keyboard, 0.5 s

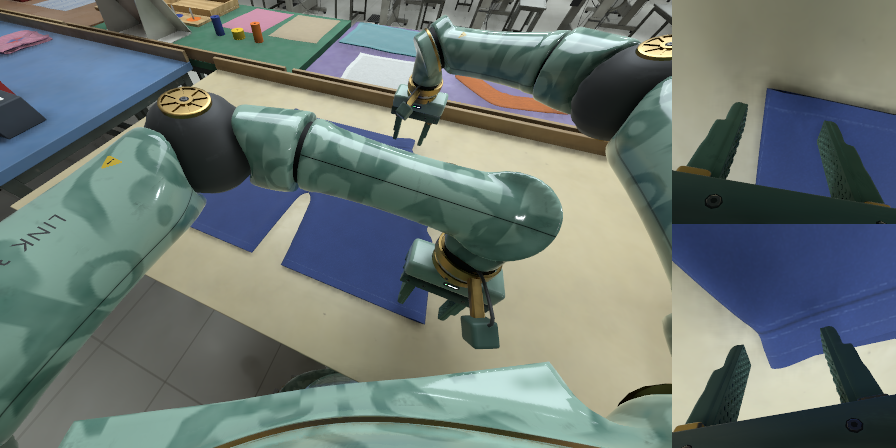R 195 380 523, 5 99 13, -92 -1 40, 56. L 143 380 89, -6 99 -16, -92 0 39, 56. Base. Head -6 57. Camera 420, 0 84 54, 100 0 0

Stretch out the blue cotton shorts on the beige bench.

R> d1 f12 w2 L> a2 f12 w3
